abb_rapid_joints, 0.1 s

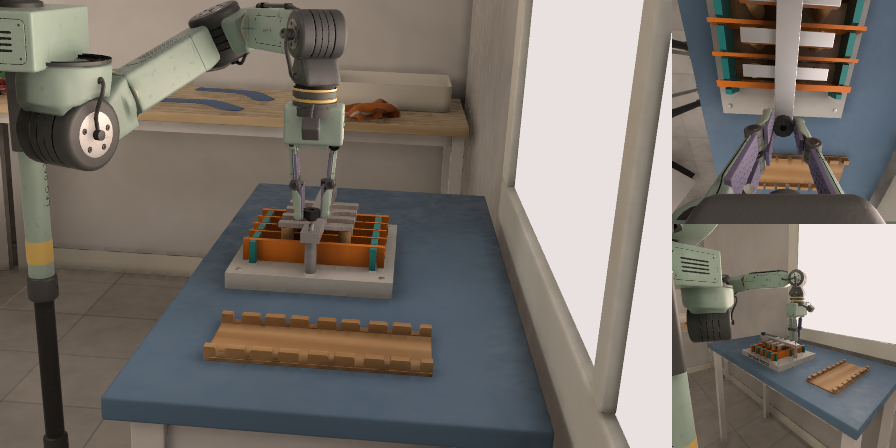R joints -67 109 73 125 -115 -92 -154, 591 -3 131, 0 0 -100, 100 5 0, 24. Torso joints 604. Base. Camera 728 -1208 468, -8 95 -29, 99 9 4
MoveAbsJ [-66.9,108.7,73.1,125.0,-114.6,-92.2,-154.1], vmax, fine, tool0;
g_MoveTo 24.0;
Set_torso [603.9];
Set_base [0.0,0.0,0.0];

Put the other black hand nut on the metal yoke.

MoveAbsJ [-66.9,108.5,73.4,125.2,-114.4,-92.1,-154.2], vmax, fine, tool0;
g_MoveTo 14.5;
Set_base [0.1,0.0,0.0];
